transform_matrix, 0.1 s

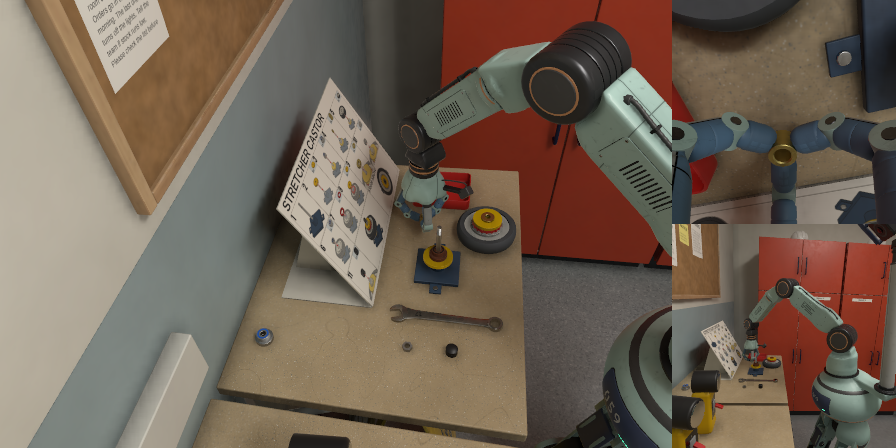R 305 -475 27, 0 0 -100, 90 43 0, 12, tips 0 -15 132, 12 7 132, -12 7 132. Base. Camera 522 332 886, -2 -70 -71, -98 14 -11
matrix: -0.429 0.903 -0.002 0.305 0.903 0.429 0.002 -0.475 0.002 -0.001 -1.000 0.027; gripper: 0.012; thumb: 0.000 -0.015 0.132; index: 0.012 0.007 0.132; middle: -0.012 0.007 0.132
base: 0.000 0.000 0.000

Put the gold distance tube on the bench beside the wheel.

matrix: -0.408 0.913 0.003 0.304 0.913 0.408 -0.008 -0.476 -0.008 0.000 -1.000 0.004; gripper: 0.000; thumb: 0.000 -0.007 0.127; index: 0.002 0.001 0.125; middle: -0.002 0.001 0.125
